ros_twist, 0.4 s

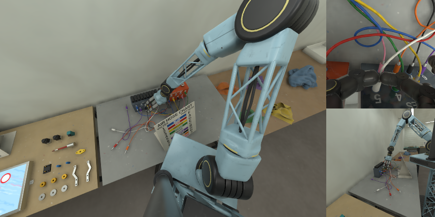R 390 446 88, -5 29 -96, -78 58 22, 0, tips 0 -15 159, 30 95 176, 0 9 160, -30 95 176. Camera -2 228 867, 42 19 -89, 40 -92 0

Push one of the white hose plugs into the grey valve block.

twist: {linear: {x: 0.013, y: 0.013, z: 0.000}, angular: {x: 0.00, y: 0.00, z: 0.00}}
gripper: {position: 0.000}
thumb: {thumb_x: 0.000, thumb_y: 0.000, thumb_z: 0.000}
index: {index_x: 0.000, index_y: 0.000, index_z: 0.000}
middle: {middle_x: 0.000, middle_y: 0.000, middle_z: 0.000}
ring: {ring_x: 0.000, ring_y: 0.000, ring_z: 0.000}
